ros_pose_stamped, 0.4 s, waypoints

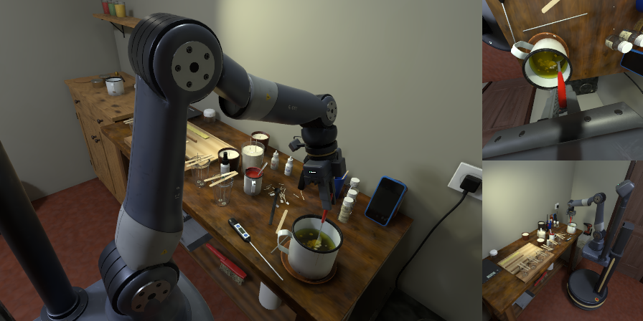R 476 -139 191, 4 -34 -94, 99 13 0, 15. Base. Camera -37 -328 618, 61 58 -54, 71 -71 4
pose: {position: {x: 0.4764, y: -0.1389, z: 0.1914}, orientation: {x: 0.650, y: 0.739, z: -0.118, w: 0.130}}
gripper: {position: 0.0154}
base: {forward: 0.0000, left: 0.0000, turn_left: 0.000}

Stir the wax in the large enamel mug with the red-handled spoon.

pose: {position: {x: 0.4201, y: -0.1341, z: 0.1924}, orientation: {x: 0.650, y: 0.740, z: -0.115, w: 0.131}}
gripper: {position: 0.0082}
base: {forward: 0.0000, left: 0.0001, turn_left: 0.000}
